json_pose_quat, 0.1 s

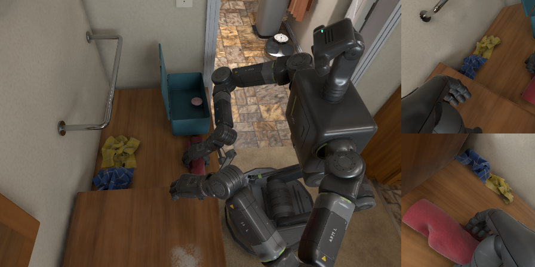R 454 -13 15, 0 0 -100, 100 1 0, 66, tips 15 6 124, 21 87 125, 4 87 125, -13 87 122, -27 86 110. L 488 214 223, 0 0 -100, -90 43 0, 55, tips 15 -12 124, 21 -82 125, 4 -82 125, -12 -82 121, -27 -84 109. Base. Camera 502 571 1021, -6 -60 -80, -100 5 3
{"right": {"position": [0.454, -0.013, 0.015], "rotation": [0.001, 0.704, 0.710, 0.001], "gripper": 0.066, "thumb": [0.015, 0.006, 0.124], "index": [0.021, 0.087, 0.125], "middle": [0.004, 0.087, 0.125], "ring": [-0.013, 0.087, 0.122], "little": [-0.027, 0.086, 0.110]}, "left": {"position": [0.488, 0.214, 0.223], "rotation": [0.001, -0.535, 0.845, -0.002], "gripper": 0.055, "thumb": [0.015, -0.012, 0.124], "index": [0.021, -0.082, 0.125], "middle": [0.004, -0.082, 0.125], "ring": [-0.012, -0.082, 0.121], "little": [-0.027, -0.084, 0.109]}, "base": [0.000, 0.000, 0.000]}

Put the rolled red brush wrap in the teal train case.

{"right": {"position": [0.454, -0.013, 0.013], "rotation": [0.000, 0.705, 0.710, 0.000], "gripper": 0.056, "thumb": [0.015, 0.011, 0.124], "index": [0.021, 0.082, 0.125], "middle": [0.004, 0.082, 0.125], "ring": [-0.013, 0.083, 0.122], "little": [-0.028, 0.086, 0.109]}, "left": {"position": [0.489, 0.214, 0.223]}}
